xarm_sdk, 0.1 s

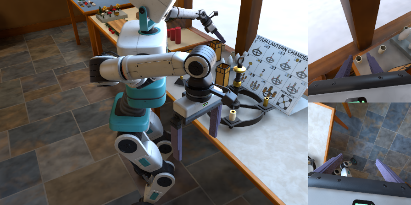R 234 -619 1145, 0 0 -100, -77 -64 0, 128. L 537 718 871, 66 6 -75, 10 -99 1, 53. Base. Camera 171 -1184 1701, -7 81 -59, 100 5 -5
right.set_servo_cartesian([234.4, -618.6, 1144.7, -180.0, 0.0, -50.0])
right.set_gripper_position(850)
left.set_servo_cartesian([536.6, 717.8, 871.2, 179.6, -41.3, 6.3])
left.set_gripper_position(351)
base.move(0.0, 0.0, 0.0)

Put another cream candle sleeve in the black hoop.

right.set_servo_cartesian([233.9, -619.1, 1144.8, -180.0, 0.0, -50.0])
left.set_servo_cartesian([536.8, 724.5, 857.4, 179.8, -41.7, 6.5])
base.move(0.1, 0.1, 0.0)
